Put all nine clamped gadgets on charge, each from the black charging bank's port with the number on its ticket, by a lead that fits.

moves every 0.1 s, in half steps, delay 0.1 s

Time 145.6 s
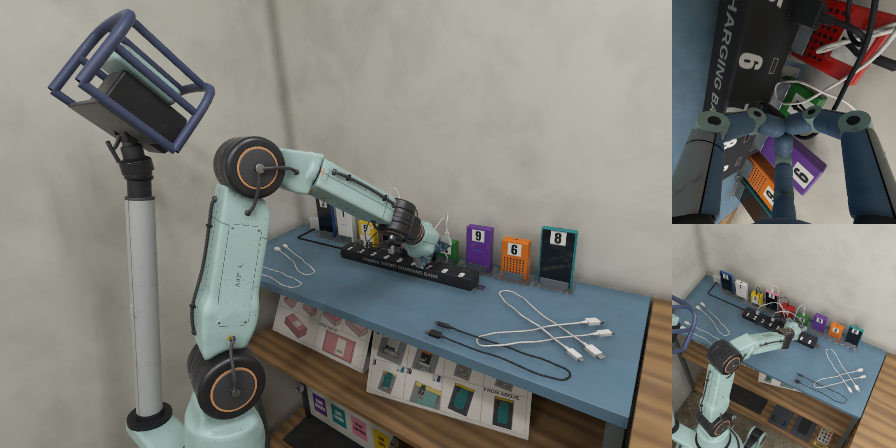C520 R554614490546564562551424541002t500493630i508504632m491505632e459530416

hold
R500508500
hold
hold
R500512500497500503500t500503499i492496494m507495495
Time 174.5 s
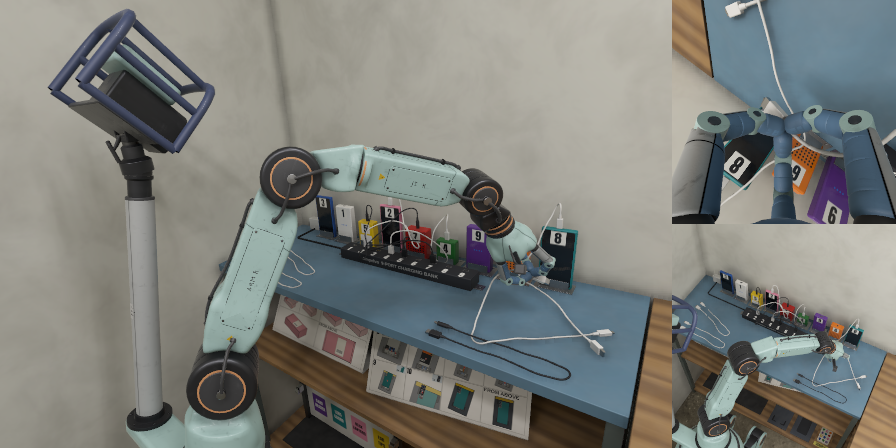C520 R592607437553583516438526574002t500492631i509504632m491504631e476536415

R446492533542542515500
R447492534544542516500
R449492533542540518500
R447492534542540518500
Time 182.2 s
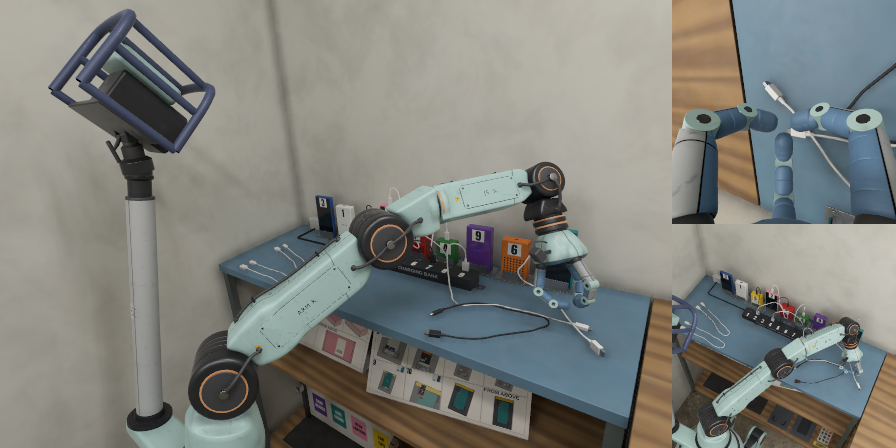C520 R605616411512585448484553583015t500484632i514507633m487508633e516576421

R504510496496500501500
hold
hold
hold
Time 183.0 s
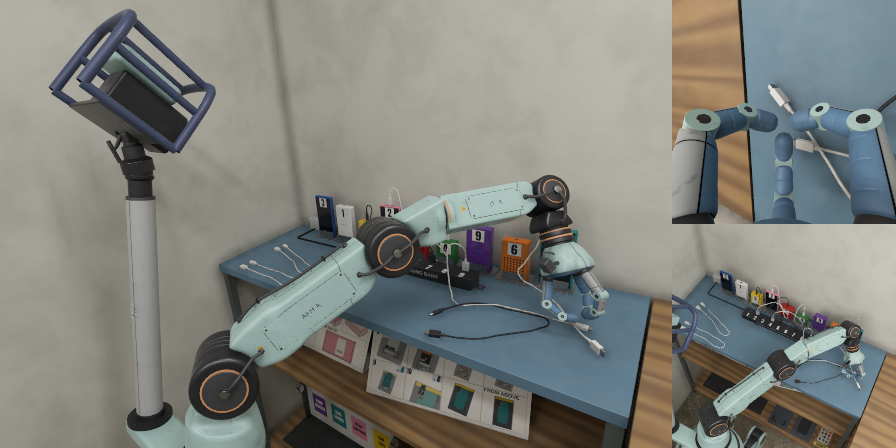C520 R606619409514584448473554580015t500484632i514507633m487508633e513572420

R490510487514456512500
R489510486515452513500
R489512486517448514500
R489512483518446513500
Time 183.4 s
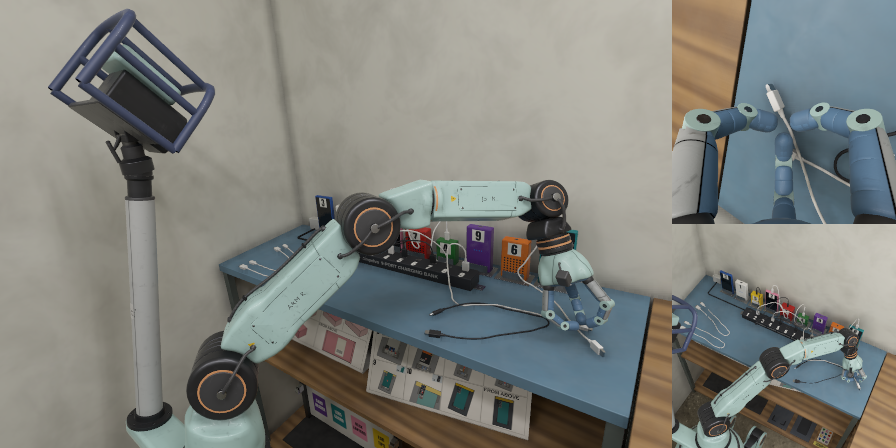C520 R604621407521590462446543572015t500484632i514507633m487508633e507561417

R489512483518446513500
R490510484515446513500
R493514484515446513500
R495520486514452512500
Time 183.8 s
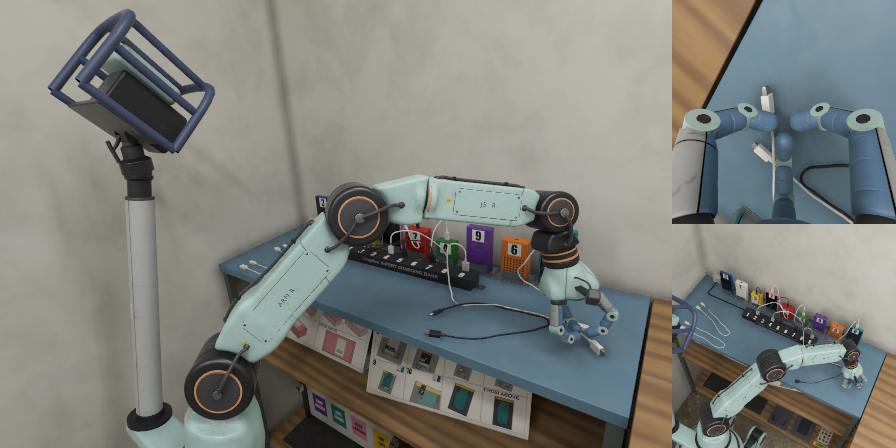C520 R602624403522596484415527545015t500484632i514507633m487508633e502554410

R495524489513462510500
R503520494506478506500
R511514497
R518508502500500500500
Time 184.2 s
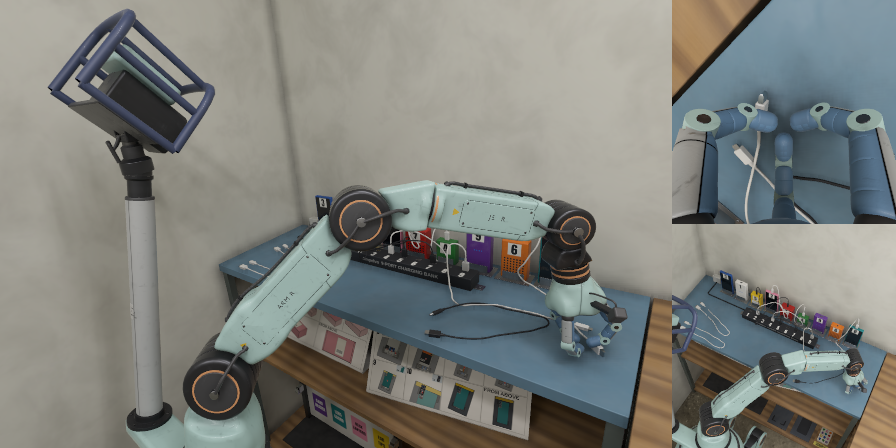C520 R603628402520598493407521530014t500485631i514507633m487508633e504556407

R524506502
R525504500t500499502
R524502502
R520490503500504500500t500498502
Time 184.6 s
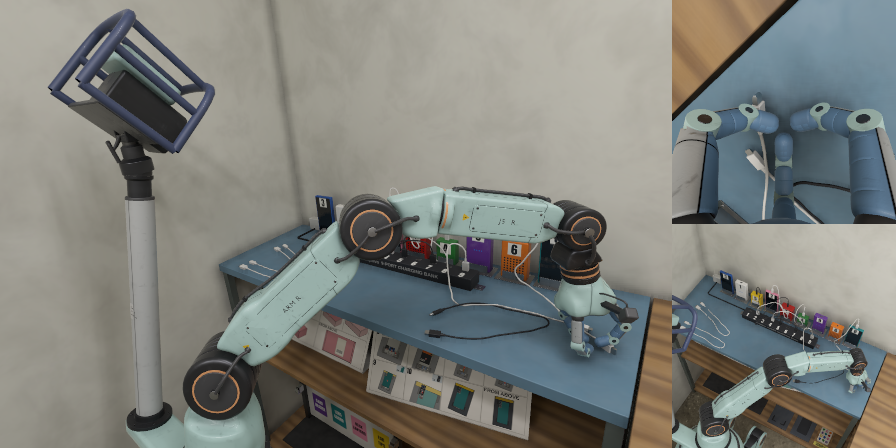C520 R607629402520598493407521530014t500485632i514507633m487508633e509560407

R515478505497510497500t500498502
R508476509492528491500t500499500
R504480516486544486500t500500499
R502484520483552486500t500501499
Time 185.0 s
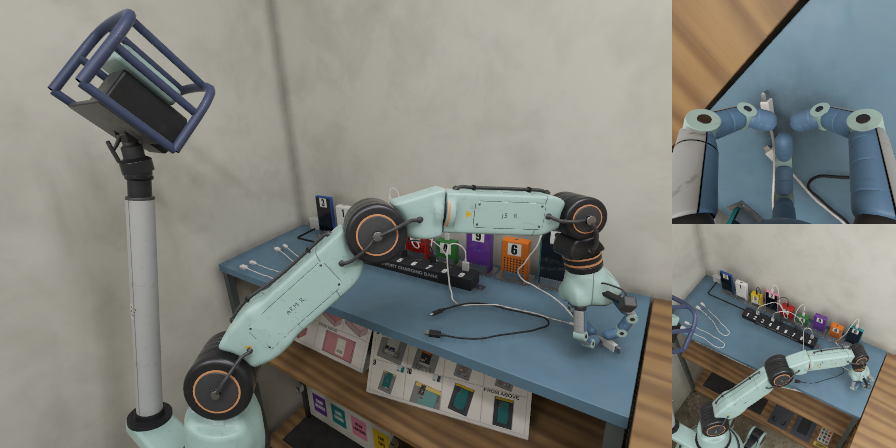C520 R610624404524596484416529546015t500484633i514507633m487508633e509561409

R502486520483554486500
R504486518482554484500
R504486518482552484500
R504488518485550484500
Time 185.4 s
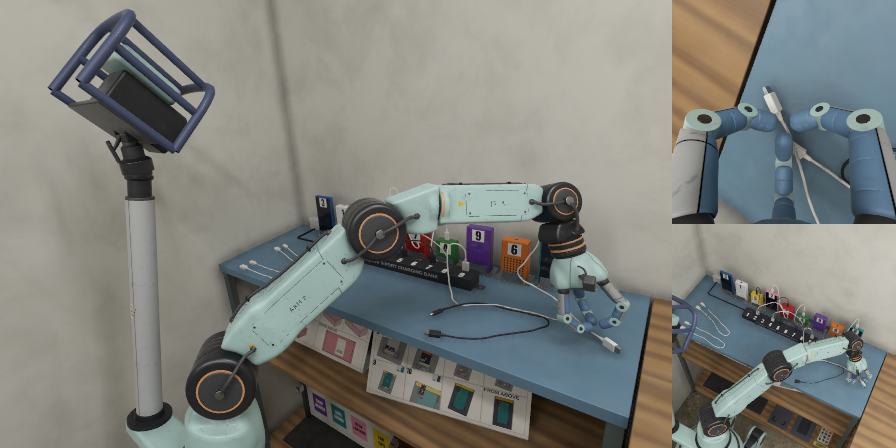C520 R610621407524591465440542568015t500485632i514507633m487508633e509563414

R504490516486546486500
R504490513486542488500
R504494510487534490500
R501498504493520493500
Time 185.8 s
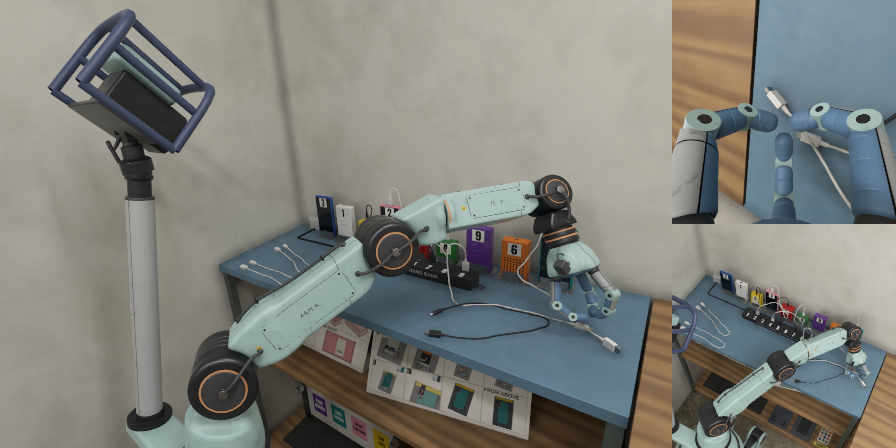C520 R611618410518583448471555578015t500485632i514507633m487508633e517578421

hold
hold
R500500500
R500500500501500501500
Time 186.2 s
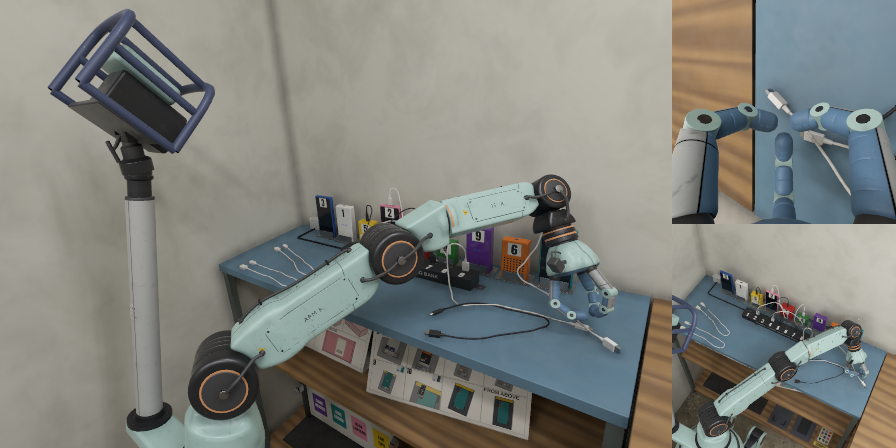C520 R611618410518583447474556579015t500485632i514507633m487508633e517579421

R499504496514500500500
R500508492530500499500
R499508487540500498500
R497512486545500498500
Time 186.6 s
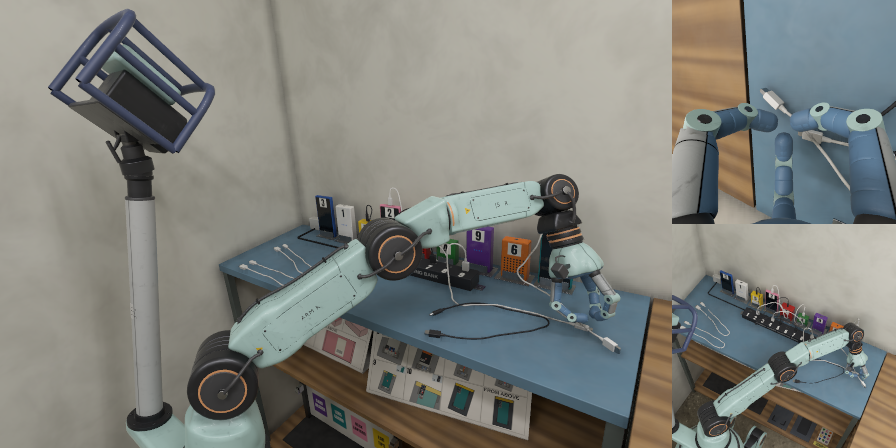C520 R611619409518589459475544586015t500485632i514507633m487508633e516576418

R496512484551498498500
R497512483555498497500
R499514482555500497500
R499518484554500498500
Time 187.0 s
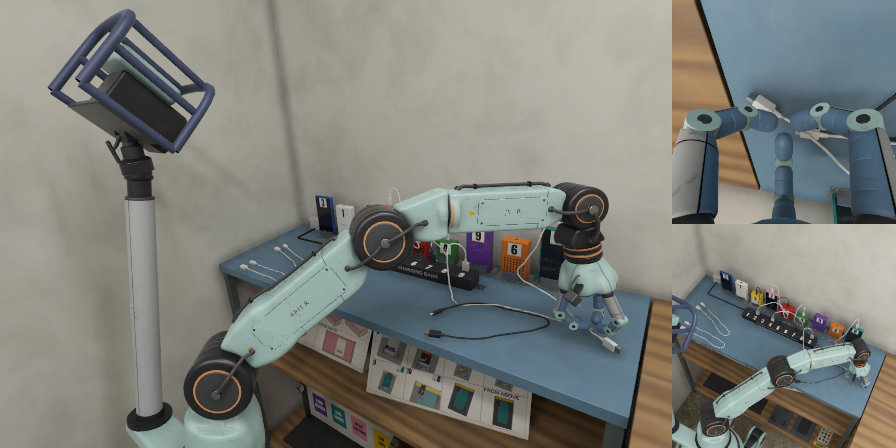C520 R610623407520598500474505597015t500485632i514507633m487508633e511564406

R499520487542500498500
R499522490528500498500
R499522496516500499500
R501518499
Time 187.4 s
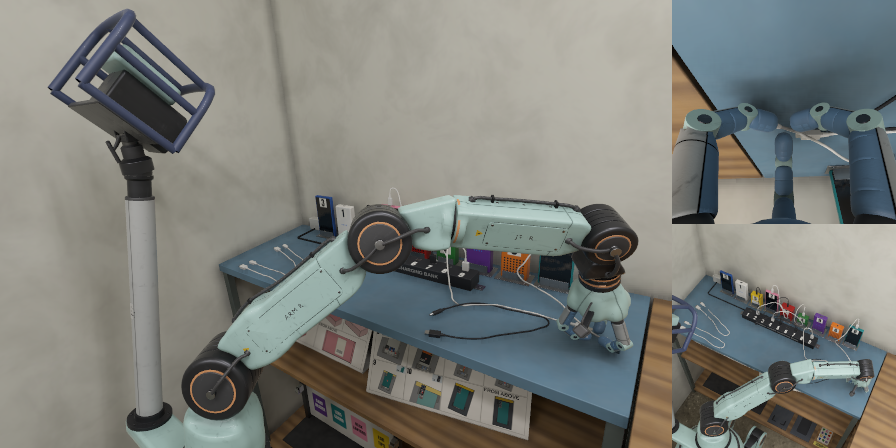C520 R610628405521595522474484595015t500485632i514507633m487508633e511562400

R503510500
R506500503
R508496503
R510496502
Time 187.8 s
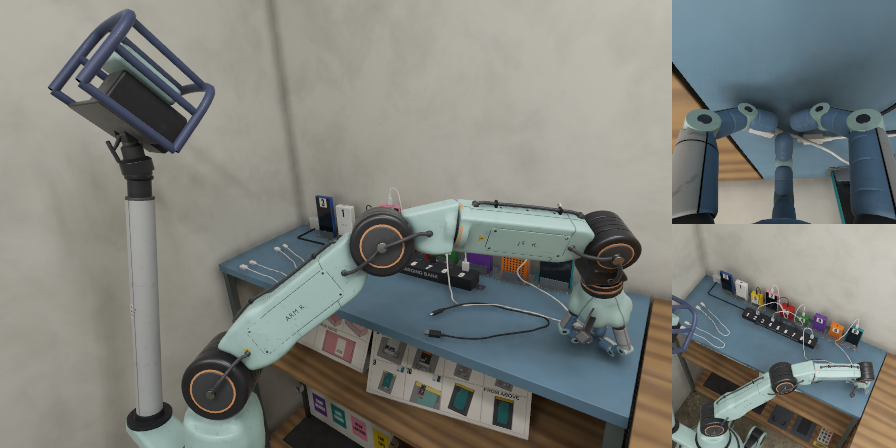C520 R611628406521595522474483595015t500485632i514507633m487508633e512564400

R511494503
R513494504
R514498503
R513498502
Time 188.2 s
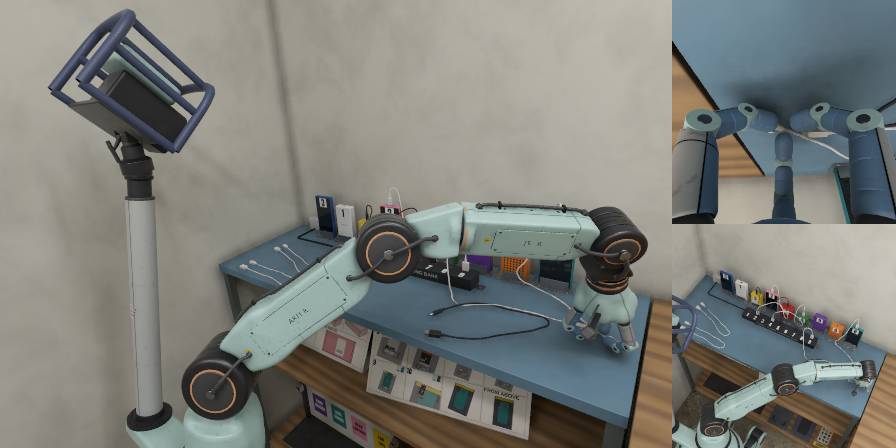C520 R614627406521595522474483595015t500485632i514507633m487508633e514567399

R513500502
R511500503
R510502504
R508504503
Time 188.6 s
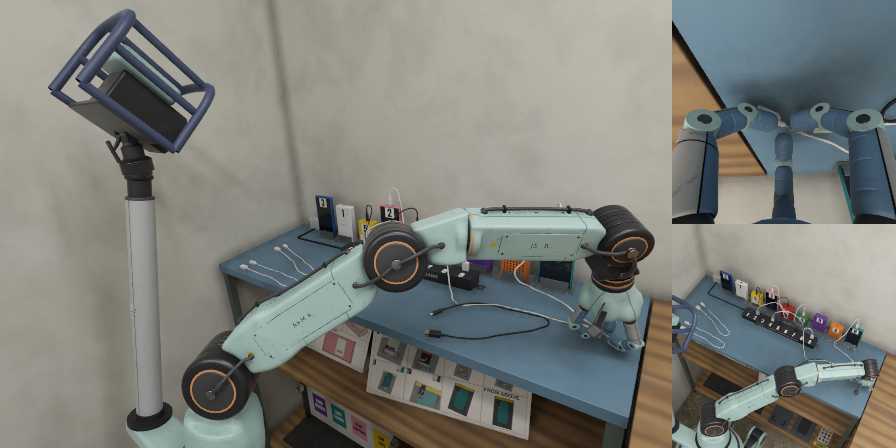C520 R616627407521595522474483595015t500485632i514507633m487508633e517571398

hold
hold
Rt500499501
hold
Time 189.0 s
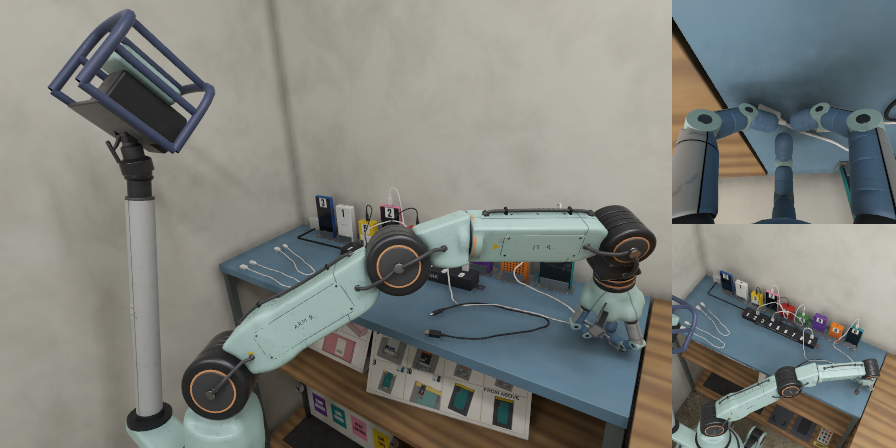C520 R617627407521595522474483595014t500485632i514507633m487508633e517572398

R501502499499498501500
R503500500489496500500
R503500503476496498500
R504498504466494499500t500498502
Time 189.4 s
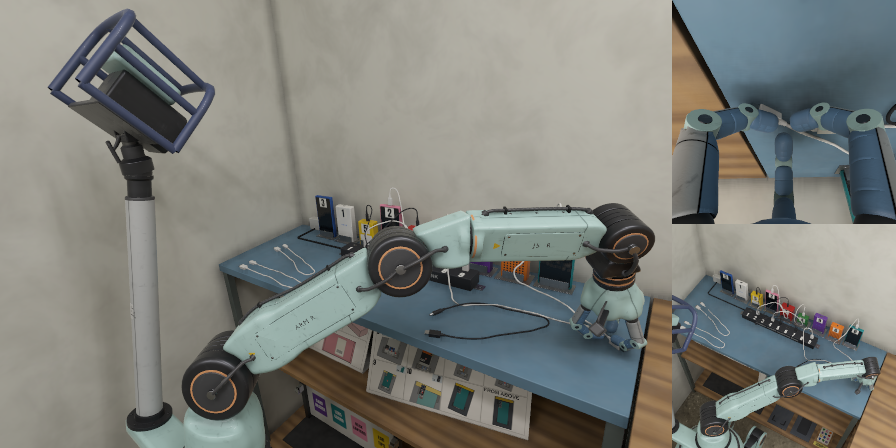C520 R617628407521597514472492596015t500485633i514507633m487508633e518573400

R506500506460494499500t500499500
R507506504456494501500t500500499
R504506504455492499500t500501499
R506508503455492499500
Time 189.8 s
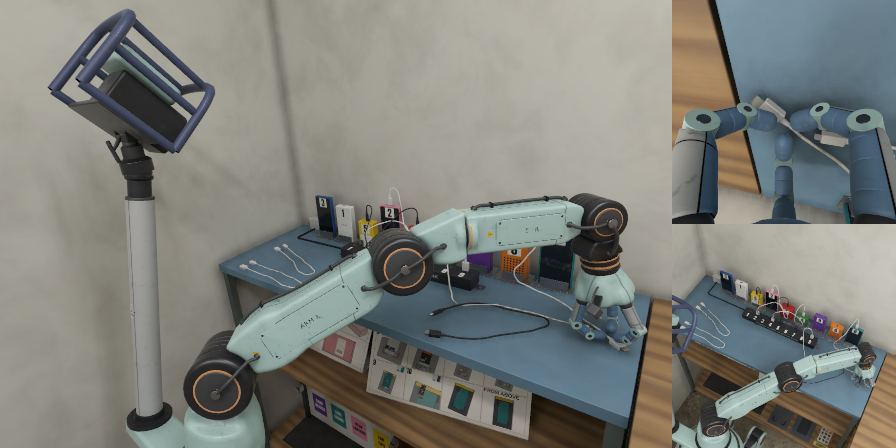C520 R618628407521597489468517593015t500484632i514507633m487508633e519577406

R503506503456492498500
R504508501462494498500
R503506503470496498500
R503506500483498500500
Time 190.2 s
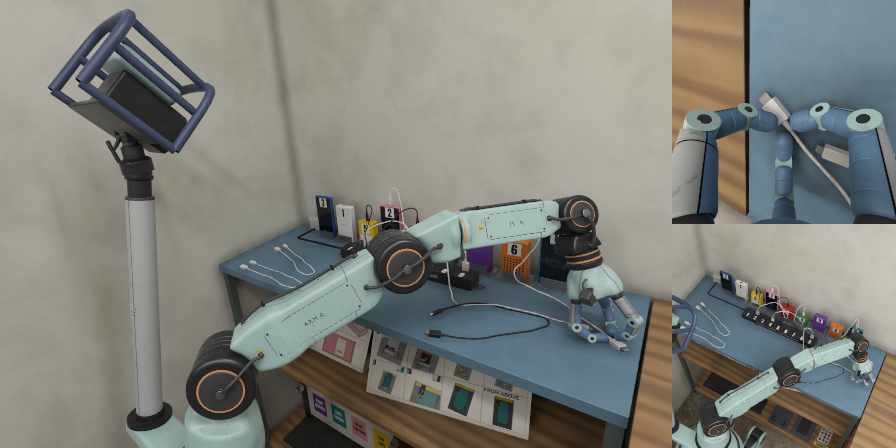C520 R619629406523589460464546581014t500485632i513507632m487508633e520582416

hold
R501504499
Ri500502501
Rt500505500i496499500m504498500
R503508497
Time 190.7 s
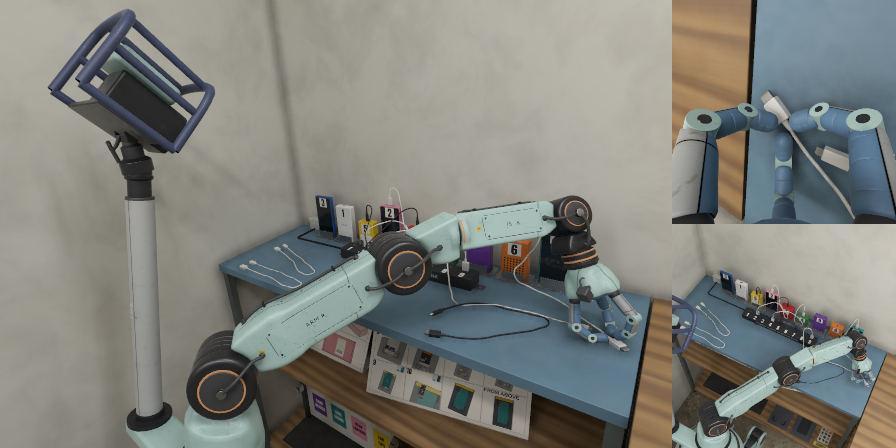C520 R619629406523588458463548580013t500486632i513507632m487507633e520582416

R503510494t500504500i496499500m504498500
R501512496t500504500i500501500m504498500
R503512497500500500500m505498500
R503512497499500499500t500503501m500500499
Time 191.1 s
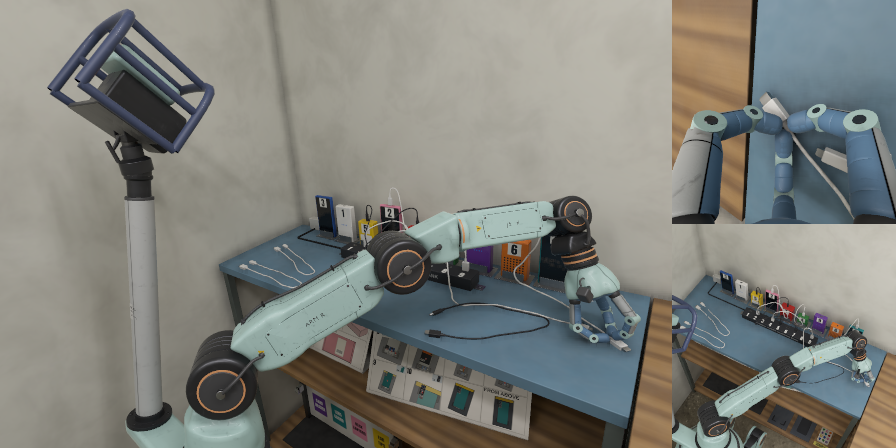C520 R619629406524587458464548580007t500490632i511506632m490505633e520582416

R501514499496500499500t500503501m500500499
R501514499494500497500t500503501
R503514500492500497500t500504501
R503514500492500497500t500500499i499499499m503499498
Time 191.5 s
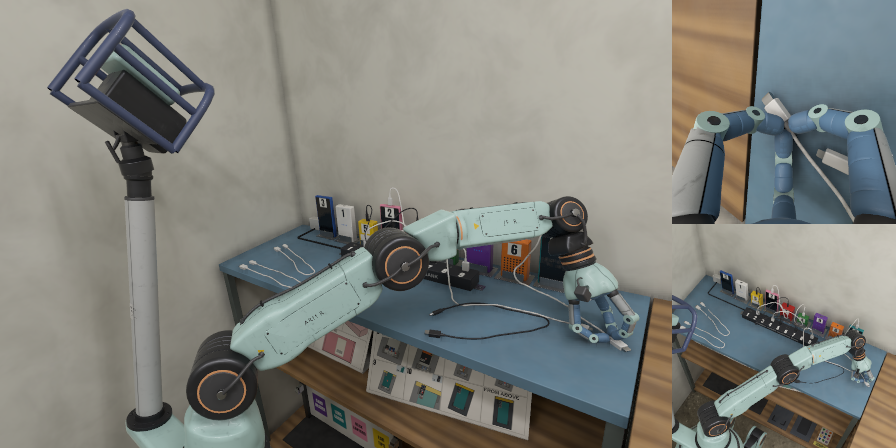C520 R619629406526585453465553577006t500492632i512507632m490505633e519581418

R501514499494500497500t500502498i496497497m506497496
R501514499
Ri496499499
R501508499
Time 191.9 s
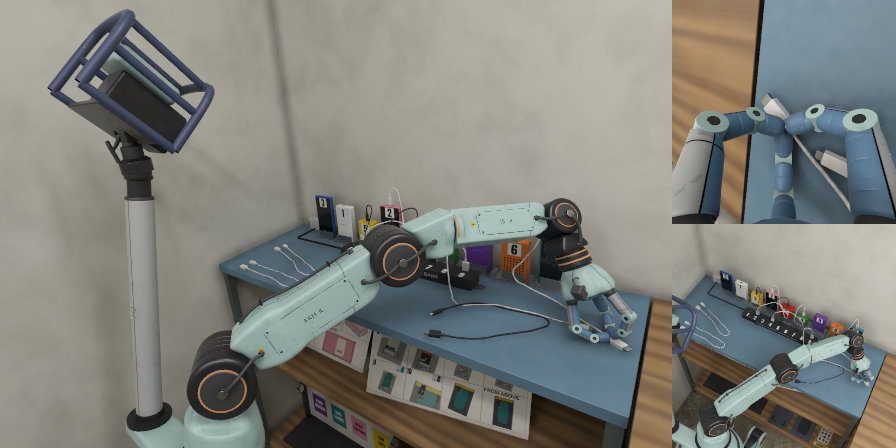C520 R619629406527583451465556575003t500492631i510504630m491505632e518580419

R501502499
R503494497
R500484497
R490474498
R480466500t500501500
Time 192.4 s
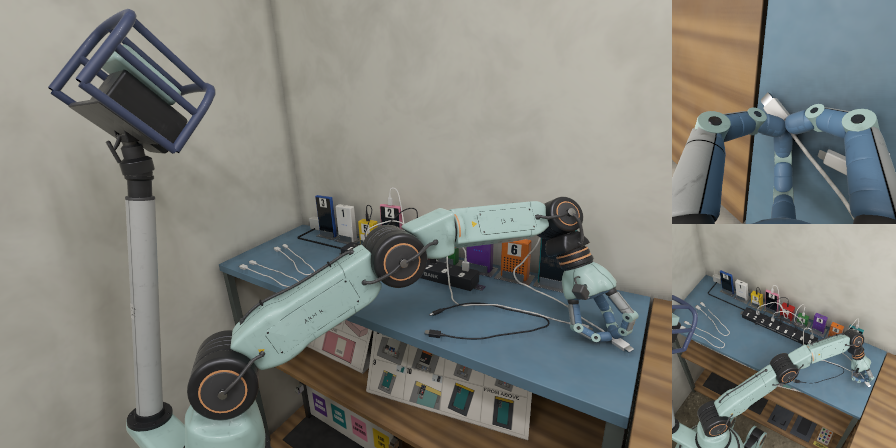C520 R619627406527583451465556575002t500493631i510505631m492504632e517578418

R476468498
R479474498
R489486500
hold
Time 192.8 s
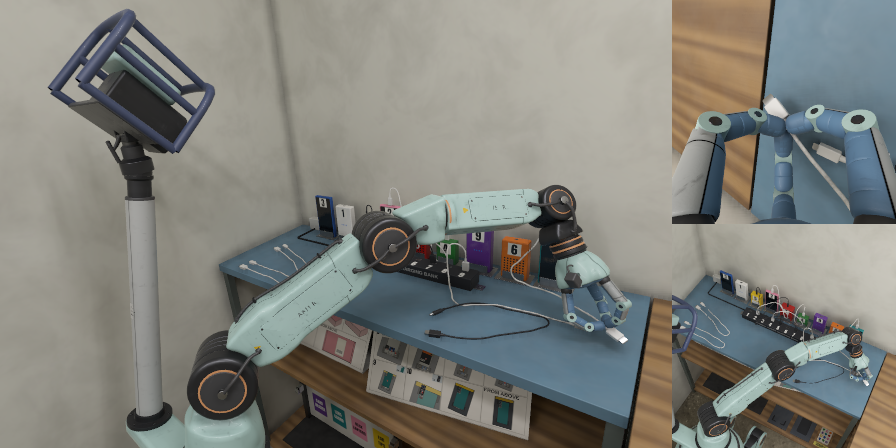C520 R615621405527583451466556576002t500493631i510505631m492504632e513570418

R500500500
hold
hold
R500478500500502497500
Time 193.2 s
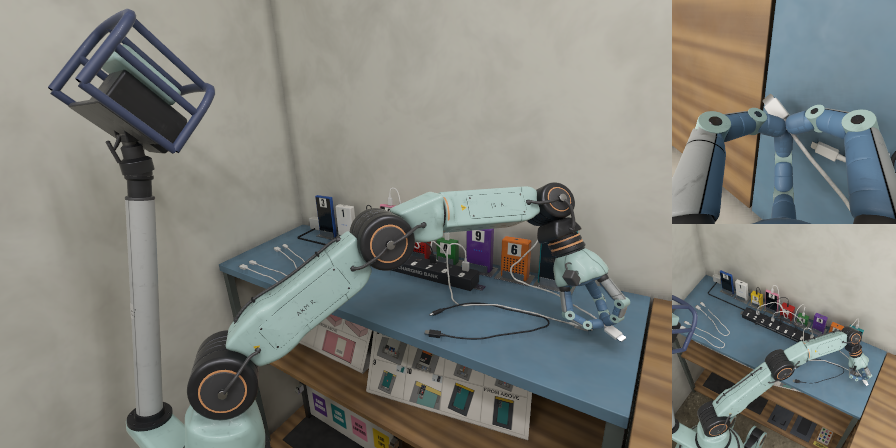C520 R615620405527583451466556576002t500493631i510505631m492504632e513570418

R496456504506502494500
R477448519513502493500
R454452539520504492500
R434466558528508489500
